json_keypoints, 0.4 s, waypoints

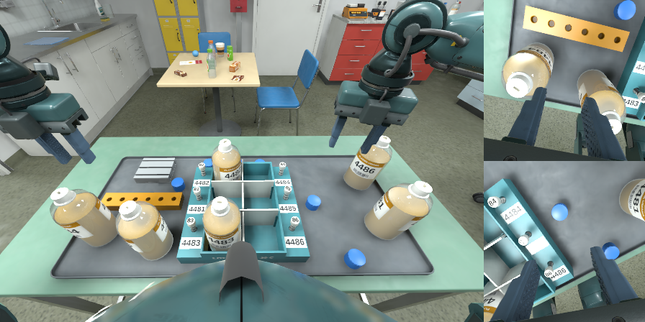R 421 -230 272, 1 0 -100, -32 -95 -1, 54. L 380 327 275, 0 0 -100, 1 -100 0, 38. Base. Head 0 45. Camera 111 0 531, 71 0 -71, 0 -100 0
{"right": {"points": [420.4, -230.4, 392.1, 433.3, -194.9, 272.3, 409.5, -265.2, 271.9]}, "left": {"points": [380.1, 327.1, 394.7, 380.2, 297.9, 274.7, 379.8, 355.8, 274.6]}, "base": [0.0, 0.0, 0.000], "head": [-0.001, 0.785]}

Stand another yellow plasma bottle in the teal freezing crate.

{"right": {"points": [372.2, -381.4, 383.7, 390.5, -348.5, 263.9, 354.6, -413.4, 263.5]}, "left": {"points": [380.0, 326.9, 394.6, 380.2, 297.9, 274.6, 379.7, 355.7, 274.6]}, "base": [-0.3, -0.1, 0.000]}
